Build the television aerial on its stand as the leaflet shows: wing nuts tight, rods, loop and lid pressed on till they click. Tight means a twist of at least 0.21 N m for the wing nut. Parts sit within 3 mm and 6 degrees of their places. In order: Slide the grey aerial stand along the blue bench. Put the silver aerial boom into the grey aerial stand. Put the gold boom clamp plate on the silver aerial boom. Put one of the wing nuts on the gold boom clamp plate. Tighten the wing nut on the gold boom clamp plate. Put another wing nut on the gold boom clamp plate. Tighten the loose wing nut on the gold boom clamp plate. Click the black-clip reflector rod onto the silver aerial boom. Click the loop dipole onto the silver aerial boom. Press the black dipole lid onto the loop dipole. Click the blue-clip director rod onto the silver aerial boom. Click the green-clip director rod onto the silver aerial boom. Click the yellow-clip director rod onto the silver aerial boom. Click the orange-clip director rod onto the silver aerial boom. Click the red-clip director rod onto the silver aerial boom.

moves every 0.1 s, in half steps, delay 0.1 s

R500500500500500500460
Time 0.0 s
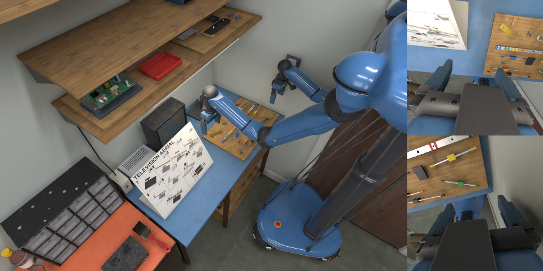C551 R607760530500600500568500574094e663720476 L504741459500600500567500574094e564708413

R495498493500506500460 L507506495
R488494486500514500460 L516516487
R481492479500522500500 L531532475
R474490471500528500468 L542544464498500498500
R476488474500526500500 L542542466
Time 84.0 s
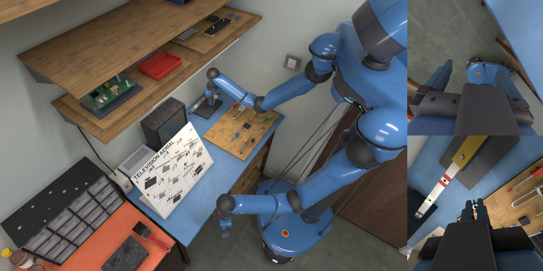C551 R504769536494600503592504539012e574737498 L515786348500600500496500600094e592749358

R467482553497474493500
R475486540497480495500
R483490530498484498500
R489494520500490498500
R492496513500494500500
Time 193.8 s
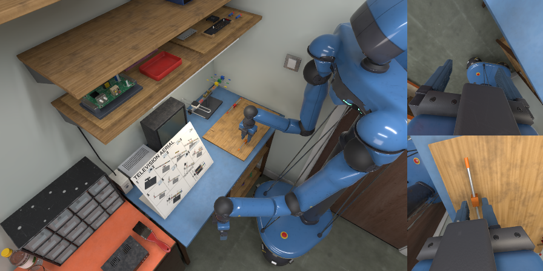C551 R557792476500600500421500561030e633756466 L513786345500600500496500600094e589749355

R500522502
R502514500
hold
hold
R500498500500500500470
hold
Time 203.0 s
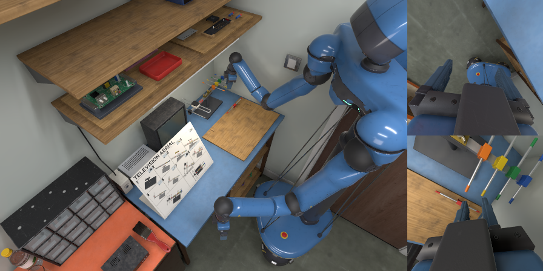C551 R537763566486598516484482597030e591744502 L513786345500600500496500600094e589749355

R529532474501466492500
R522538475499466492500
R518542477498464489500
R514546478498464489500
R509548483498464489500
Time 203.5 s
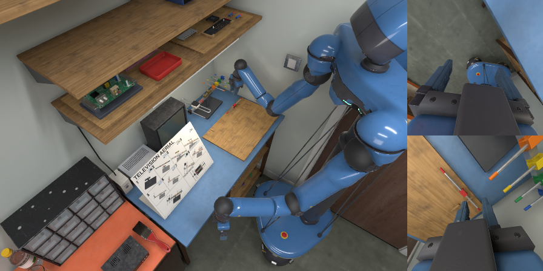C551 R544773559490599512451484586030e597749496 L513786345500600500496500600094e589749355

R509548485496464489500
R508548489492466489500
R506546491490468488500
R503538494491474490500
R503528496493482493500
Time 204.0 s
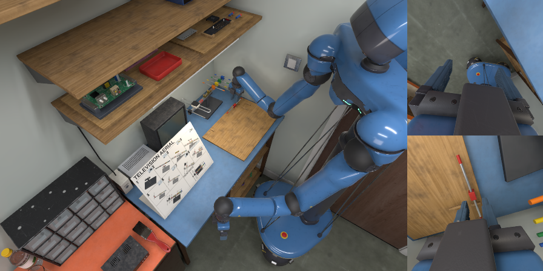C551 R546785556497600504427495568030e597749495 L513786345500600500496500600094e589749355

R502520498
R502514498498498498500
R502508498
hold
hold
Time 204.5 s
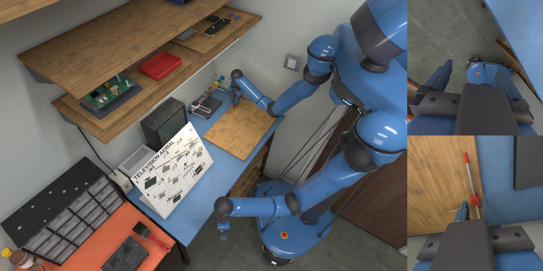C551 R546790555500600500421500562030e597749496 L513786345500600500496500600094e589749355

R500510500
R500522500
R502526502
R502520502
R500512500
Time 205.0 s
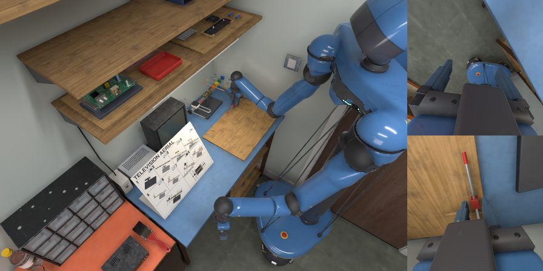C551 R546795556500600500421500562030e597749495 L513786345500600500496500600094e589749355

hold
hold
R500498500500500500470
hold
hold
hold
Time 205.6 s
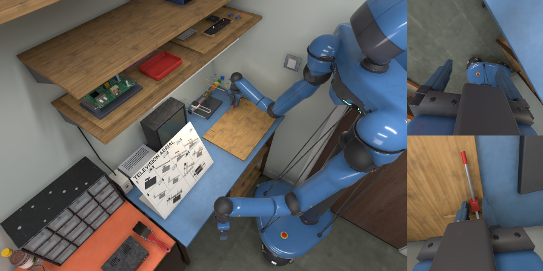C551 R546796555500600500421500562027e597749495 L513786345500600500496500600094e589749355

hold
hold
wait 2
R498482500500504500500
R496464497500508502500
R489452494500520502500
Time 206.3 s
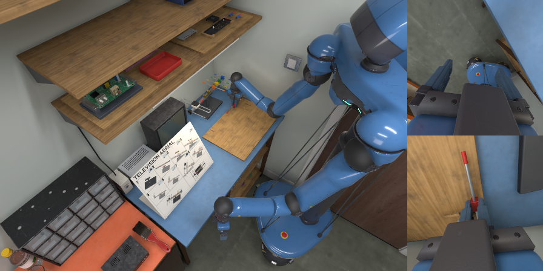C551 R546793555500600500423500563015e597749496 L513786345500600500496500600094e589749355

R481448491502532502500
R472448487503536505500
R464452484505536507500
R459456481505536509500
R455462478505536509500
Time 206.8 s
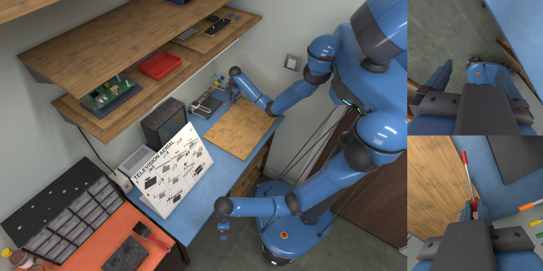C551 R539780552496600504445494584015e593748496 L513786345500600500496500600094e589749355

R453466478503538509500
R451470476500538510500
R449474475498536510500
R447476475499536508500
R447478477497536506500
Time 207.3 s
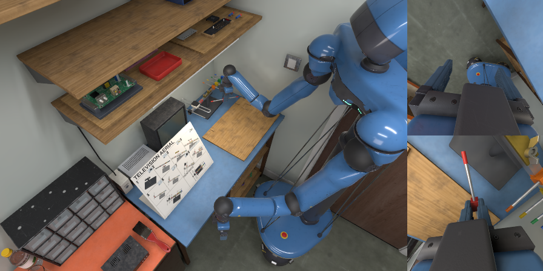C551 R527772546490599508476490596015e588746495 L513786345500600500496500600094e589749355

R445480479495536505500
R444482481493536503500
R444484483492536501500
R443484487492536499500
R442484493492536497500
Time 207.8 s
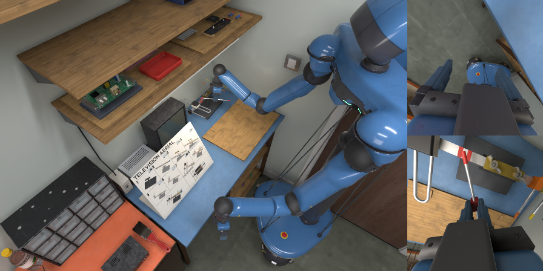C551 R511767541490599507511494599015e578741496 L513786345500600500496500600094e589749355

R441486498492538497500
R443488503493538495500
R448490508493534493500
R452494510495530495500
R462498510497524495500
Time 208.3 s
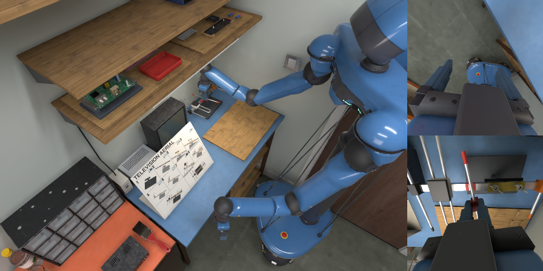C551 R495764541497600502544499590015e563728501 L513786345500600500496500600094e589749355

R476500510498516498500
R487502506498508500500
R495504503
hold
R500500500
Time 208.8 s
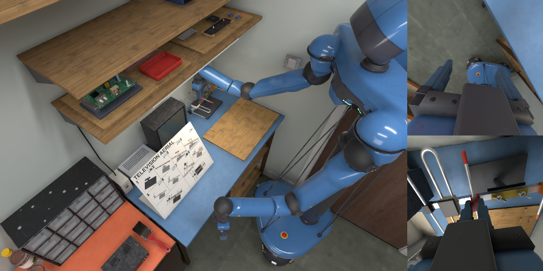C551 R489764543500600500556500583015e557720504 L513786345500600500496500600094e589749355

hold
hold
R500506500
R502514500500502500500
R502516500
R500514500
